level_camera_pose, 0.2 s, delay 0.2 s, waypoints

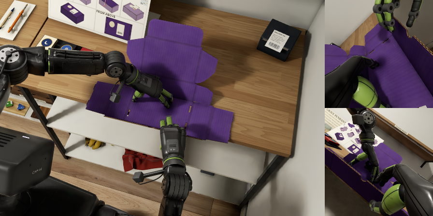R 18 1008 482, -3 78 63, -3 -63 78, 41, tips 15 19 124, 24 75 126, 6 75 125, -10 40 66, -21 39 60. L -31 1053 620, 4 100 6, -99 3 16, 96, tips 15 14 122, 24 -106 124, 6 -108 124, -10 -40 66, -21 -39 60. Base. Camera 1068, 1 87 49, 100 -1 0
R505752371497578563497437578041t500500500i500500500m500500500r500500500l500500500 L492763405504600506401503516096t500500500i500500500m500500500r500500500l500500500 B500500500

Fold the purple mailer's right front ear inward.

R505752371497578563497437578042t499500500i500500499r500501500 L491766405502600506401501516088t501493501i500499500m501511503l500500499
